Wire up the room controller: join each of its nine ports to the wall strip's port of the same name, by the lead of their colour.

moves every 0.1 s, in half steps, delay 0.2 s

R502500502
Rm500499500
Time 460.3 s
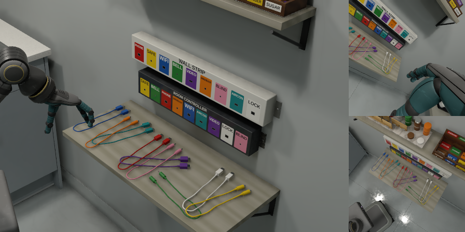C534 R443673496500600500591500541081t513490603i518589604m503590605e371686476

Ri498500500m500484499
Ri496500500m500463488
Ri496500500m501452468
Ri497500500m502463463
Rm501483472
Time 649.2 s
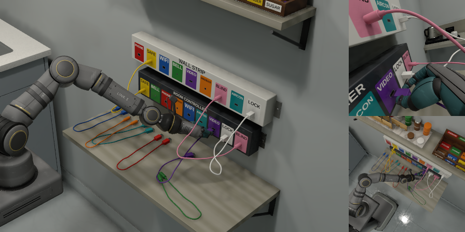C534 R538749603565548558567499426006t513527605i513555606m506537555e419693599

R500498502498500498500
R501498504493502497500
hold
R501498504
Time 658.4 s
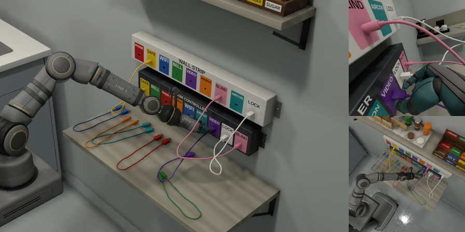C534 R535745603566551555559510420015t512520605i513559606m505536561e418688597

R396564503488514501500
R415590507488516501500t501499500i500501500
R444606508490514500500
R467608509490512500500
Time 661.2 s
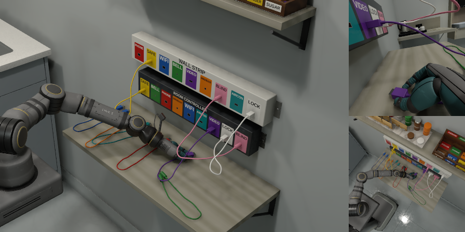C534 R522782611575557532539500408009t514524605i513555606m506536562e402730616

Rt499504498i500495498
Rt500510497i501490496m500500498
Rt501515495i502485494m500500497
Rt501516495
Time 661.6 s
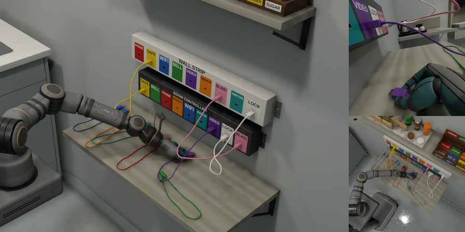C534 R522782611575557532539500408007t513525605i513553606m506536562e402730616

Rt501516495i503485495m500500497
Rm500500497
hold
Rt500511497i501489497m500500497
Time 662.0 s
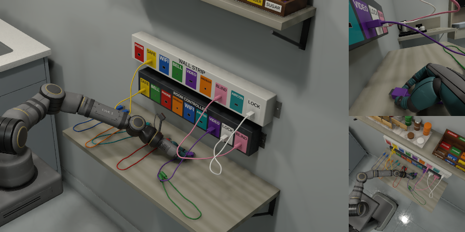C534 R522782611575557532539500408006t514526605i513552605m506536558e402730616

Rt500507498i500493498
Rm500500498
Rm500501498
hold
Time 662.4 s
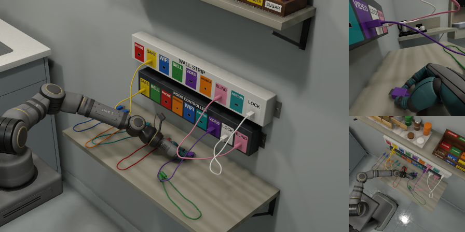C534 R522782611575557532539500408006t514525605i513552606m506536555e402730616

R500498498
R495482495
R488462490500498500500
R479430486500496500500
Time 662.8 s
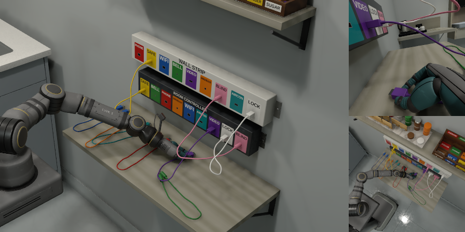C534 R522782611575557532539500408007t513525605i513552606m506537554e402730616

R469406482500492500500
R461384482500486500500
R456372485500482500500
R455364490500478500500t501509498i501492498
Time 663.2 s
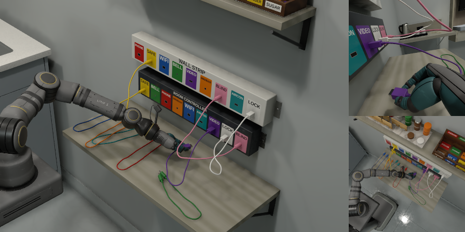C534 R518769609574557535543500409007t513525605i513552606m506537554e398719618

R455362492500476498500t501510497i501490497
R455362492500476498500t501512497i501489496
R457364493500476500500t501513496i502487495
R460364497500476500500t501514496i502486495m500500499
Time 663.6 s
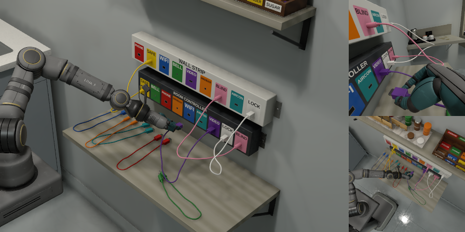C534 R509745607569557545554500416007t513526604i513552606m506537554e390694612

R470368505500476500500t501516495i502485495
R500396529500480500500
R532426552500484500500i503485495
R548462559
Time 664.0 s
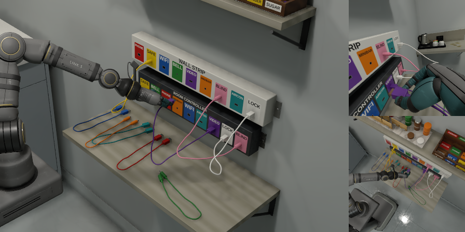C534 R502721608562557554566499425006t513526604i513552605m506537553e382673596

R546488551
R529500530
Rt502513496i501486495
R505500503t501508498i500491497
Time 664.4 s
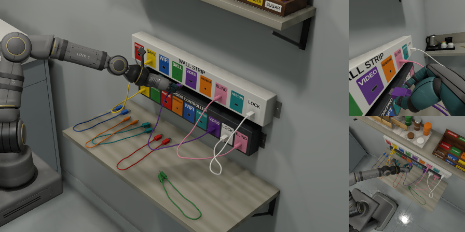C534 R509715617559557557570499429006t513526604i514552606m506537553e387671593

Rt501507498i500492498
Rm500500501
R502500500
R509500504500500502500
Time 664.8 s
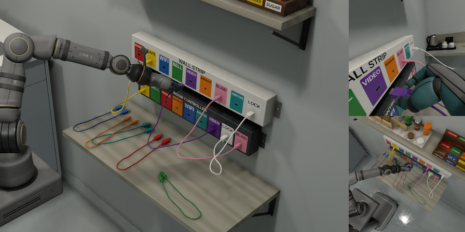C534 R510715618559557557570499429007t513526605i513553606m506537553e388672595

R515500511501500504500
R522500516499500506500e525498494
R522498516499500506500
R524496515499500506500
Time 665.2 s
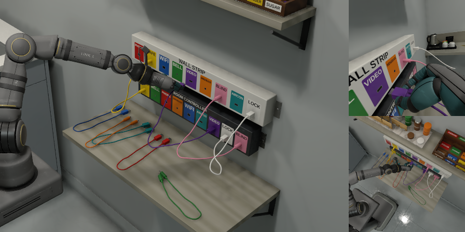C534 R512715619558558557570500429007t513526604i513553606m506537553e390673595

R522498516
R518500515
R515500513500500502500
R513500513503502503500
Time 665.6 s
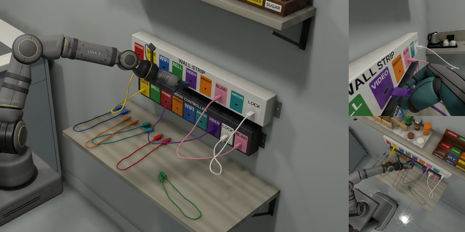C534 R516715622556560557570502428007t513526604i513553606m506537553e395673594

R511498512503504505500
R507498511503504505500
Rt502508498
Rt503509498i502489497
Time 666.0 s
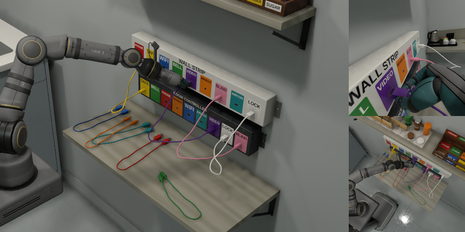C534 R517715624556560557569505427007t513526604i513553606m506537553e397674595

Rt503511497i502488496
Rt502512496i502487495m500500499
Rt503516494i503483493
R506500507502502500500t504525490i505475488m499500500
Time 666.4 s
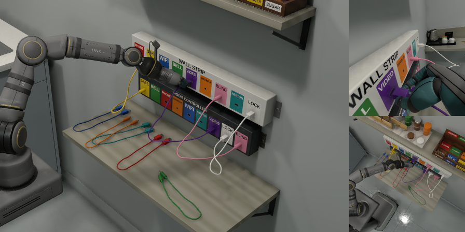C534 R517715625556561557568506427006t513526604i513552606m506537553e398675595

R506498509502506500500t505528488i506472486
R507498513502508500500
R508498517500510500500m500501500
hold
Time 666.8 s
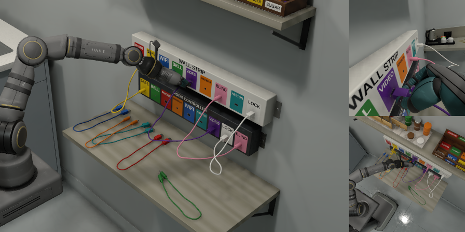C534 R518714625557560556566506425005t512527604i513552605m505537553e398675596

hold
hold
hold
R509502512504502501500t508535481i508465479
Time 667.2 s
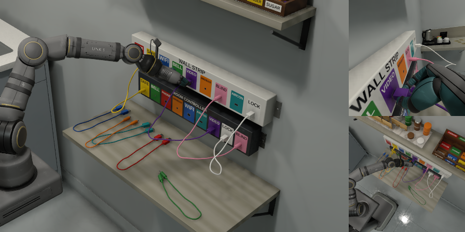C534 R518714625559561553563507423005t511527604i513552605m505538553e398677598

R512502516508504507500t508536480i508464478
R515502519510504510500t509536479i508464477
R517502521513504511500
R513502520
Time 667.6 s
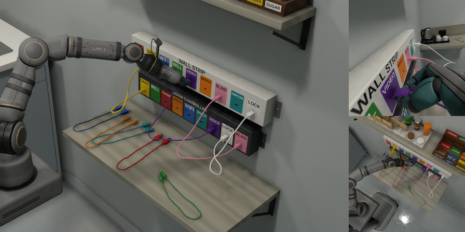C534 R518714626559561554561510422005t510528604i513552605m505538553e399678598

hold
Rt509535480i508463477
hold
R507500515502498500500
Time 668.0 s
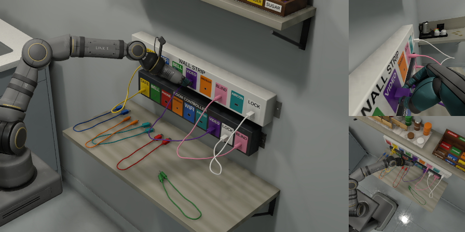C534 R519714627557561555559516421004t508529603i513553605m505538553e401678597

R507502515
Rt510531484i508465480
R504502507t505515495i503483494
R498500498500500500500t500499500i500501500
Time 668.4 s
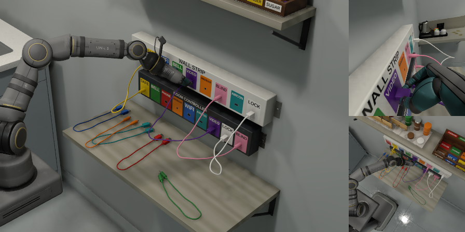C534 R519714627557561555559517421004t506529603i513553605m505538553e402678597

R497500497
Rt500498500i500501500
Rt500498500i500501500
R500500498t500497500i500503500
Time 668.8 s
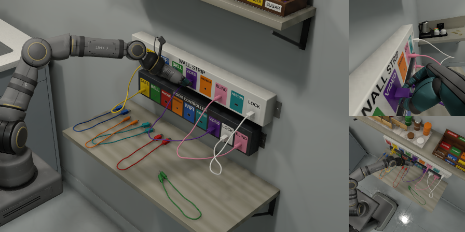C534 R519714627557561555559517421007t507527603i513556606m505538553e401677597

Rt503493501i500505500m500499504
Rt504494501m500500505
R494490493t505496501i500500499m500500505
R484478485498500498500m500500505
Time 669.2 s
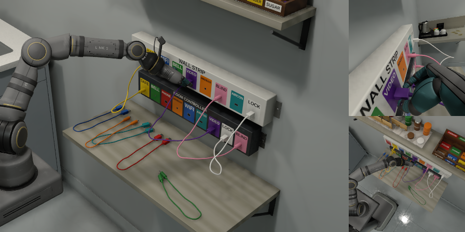C534 R519714626557561555559517421013t508523604i513559606m505537555e400677597

R457470471497500497500i500498500m500499503
R427474457495500495500t501500500m500499503
R400496448495500495500m500499502
R385526446493502495500t501500500m500500502
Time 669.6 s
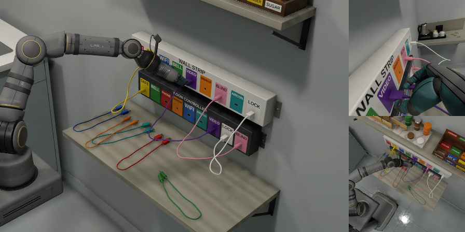C534 R514710623558561555559515421015t512520604i513559605m505537560e397674595

R386560450492502493500
R394586456492502493500
R410606465494504493500
R426620473494504493500
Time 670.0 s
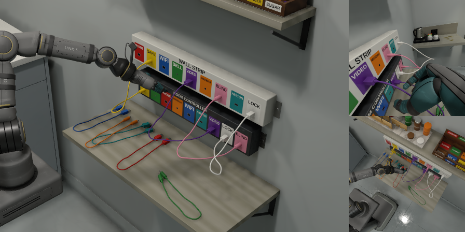C534 R495716614560560552559510420015t512520604i513559606m505537562e378670592

R444632486494504493500
R454638498494504493500
R464640514497504495500
R470638531497502495500
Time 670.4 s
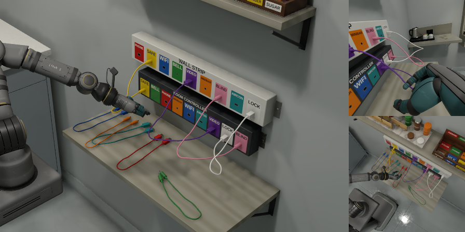C534 R482737610564559549558504419015t513520604i513559606m505537562e364679599

R472626558497502497500
R473610582498504498500
R476586602
R482564611
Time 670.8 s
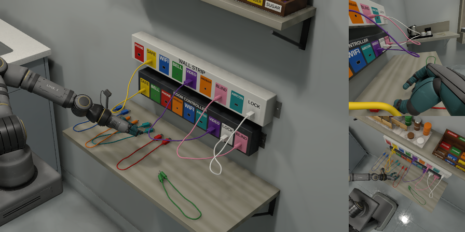C534 R476761617567557547557500418015t513520604i513559606m505537562e358701611

R488540601e497554507
R494522581e508532507
R497510550e507516505
R501502524e505508503
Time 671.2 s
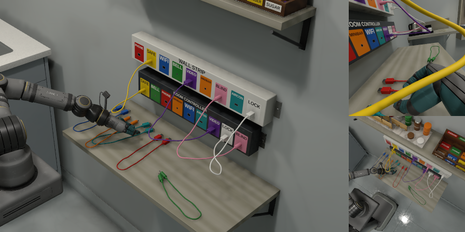C534 R473772635568557546556500417015t513520604i513559606m505537562e355718614

Re502504502
hold
hold
hold
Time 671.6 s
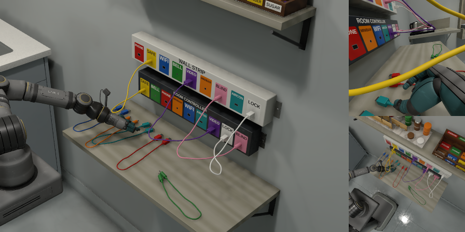C534 R472773640568557546556500417015t513520604i513559606m505537562e356720614

hold
hold
hold
hold
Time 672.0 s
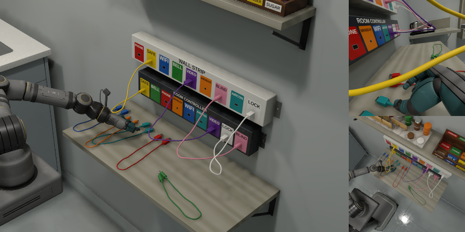C534 R472773640568558546556500417015t513520604i513559606m505537562e356720614

R511502504500502500500
R521506512
R536512523500504500500
R548520530500504500500
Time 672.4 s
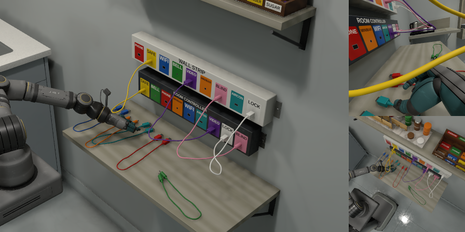C534 R473773641568557545555500417015t513520604i513559606m505537562e356720614

R550530532502504500500
R545538529
R531538518500502500500
R518534508
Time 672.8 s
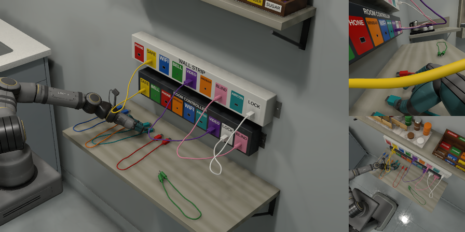C534 R481777646569557544553500415015t513520604i513559606m505537562e364725617

R507522503
hold
hold
Rt500502500i500496500
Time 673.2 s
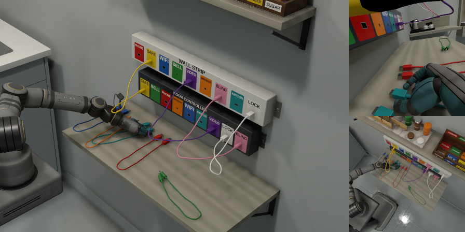C534 R484782648570557543553500415015t513520604i513559606m505537562e369730618

Rt500504500i500494500
hold
Rt499504500i500493499
Rt499503500i500493499
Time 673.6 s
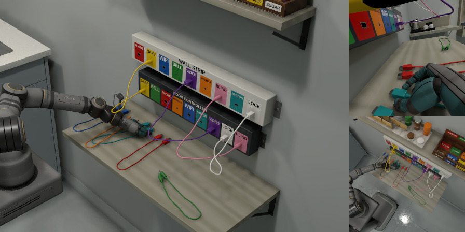C534 R484782648570557543553500415011t513522604i513556606m505537562e369731618

Rt499503500i500494500
Rt499500500i500499500
Rt500505498i501495498m500500499
Rt501511497i502490496m500500497
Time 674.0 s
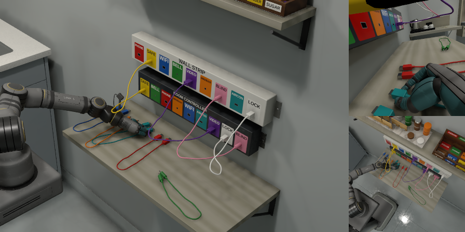C534 R484782648570557543553500415007t513524605i513550606m505537562e369730618

Rt501515495i502487494
Rt500510497i501492497m500500497
Rt500506499i501495499m500500497
hold
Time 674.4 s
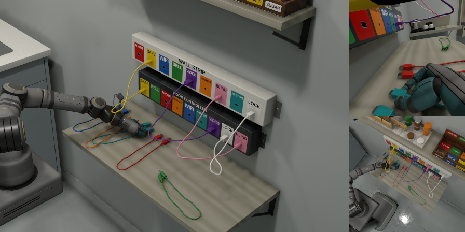C534 R484782648570557543553500415005t514526604i513549605m505537560e369730618

Rm500500497
hold
hold
R505492485503498495500m500500498
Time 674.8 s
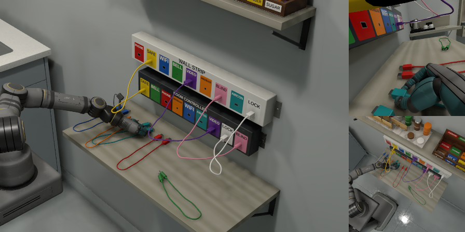C534 R484782648570557543553500415005t514526604i514550606m505537557e369730618

R509484467507494492500
R519480440508492488500
R531480419510490488500
R548484403508490488500
